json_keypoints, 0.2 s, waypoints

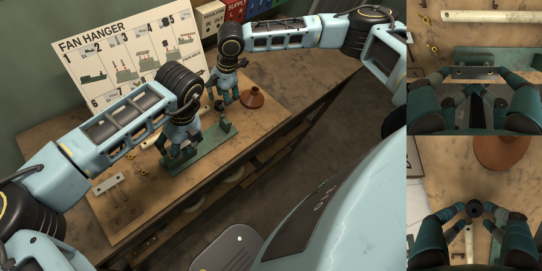R 495 -216 63, 0 0 -100, -100 3 0, 32, tips 19 -24 131, 19 24 131, -19 24 131, -19 -24 131. L 402 12 115, 0 0 -100, -3 -100 0, 78, tips 19 47 131, 19 -47 131, -19 -5 130, -19 6 130. Base. Camera 161 178 625, 39 -38 -84, -65 -76 5
{"right": {"points": [494.2, -215.3, 182.5, 520.3, -216.3, 62.6, 468.7, -214.9, 62.5], "thumb": [18.6, -23.9, 131.1], "index": [18.6, 24.0, 131.3], "middle": [-18.6, 24.2, 131.3], "ring": [-18.6, -24.0, 131.3]}, "left": {"points": [401.2, 12.3, 235.3, 400.1, -36.4, 115.2, 403.0, 61.2, 115.3], "thumb": [18.6, 47.2, 130.9], "index": [18.6, -46.7, 130.9], "middle": [-18.6, -4.6, 129.9], "ring": [-18.6, 5.5, 130.1]}, "base": [0.0, 0.0, 0.000]}

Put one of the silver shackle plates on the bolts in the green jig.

{"right": {"points": [493.6, -214.8, 182.8, 519.9, -216.1, 62.9, 468.2, -214.5, 62.7], "thumb": [18.6, -23.2, 131.2], "index": [18.6, 22.8, 130.6], "middle": [-18.6, 23.0, 130.6], "ring": [-18.6, -22.8, 130.6]}, "left": {"points": [403.1, 11.6, 230.8, 401.8, -29.8, 110.7, 403.5, 53.0, 110.8], "thumb": [18.6, 27.0, 129.9], "index": [18.6, -15.8, 126.9], "middle": [-18.6, 18.2, 116.0], "ring": [-18.6, -18.0, 116.1]}, "base": [-0.1, 0.1, 0.000]}
